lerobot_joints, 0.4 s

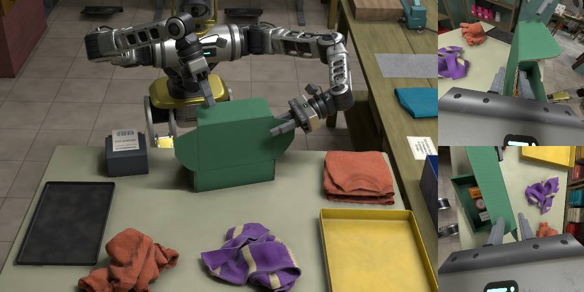R joints 121 22 -87 71 -74 85 -39, 542 -57 1081, 38 28 -88, 92 -4 38, 30. L joints 106 38 -110 61 -5 69 -85, 569 113 986, 1 -94 -35, -100 -2 0, 26. Torso joints 250. Base. Camera 1912 -350 1916, -80 19 -57, 23 97 0
{"right_j1.pos": 120.7, "right_j2.pos": 22.3, "right_j3.pos": -87.2, "right_j4.pos": 70.6, "right_j5.pos": -74.5, "right_j6.pos": 85.3, "right_j7.pos": -38.7, "right_grip.pos": 27, "left_j1.pos": 106.0, "left_j2.pos": 37.8, "left_j3.pos": -110.1, "left_j4.pos": 60.6, "left_j5.pos": -4.8, "left_j6.pos": 69.3, "left_j7.pos": -84.7, "left_grip.pos": 24, "t1.pos": 250.0, "forward.pos": 0.0, "left.pos": 0.0, "turn_left.pos": 0.0}

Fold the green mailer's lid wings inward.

{"right_j1.pos": 113.5, "right_j2.pos": 29.2, "right_j3.pos": -81.9, "right_j4.pos": 59.7, "right_j5.pos": -63.4, "right_j6.pos": 91.4, "right_j7.pos": -52.3, "right_grip.pos": 27, "left_j1.pos": 110.9, "left_j2.pos": 36.4, "left_j3.pos": -114.3, "left_j4.pos": 59.2, "left_j5.pos": -10.1, "left_j6.pos": 72.1, "left_j7.pos": -80.9, "left_grip.pos": 24, "t1.pos": 250.2, "forward.pos": 0.0, "left.pos": 0.0, "turn_left.pos": 0.0}
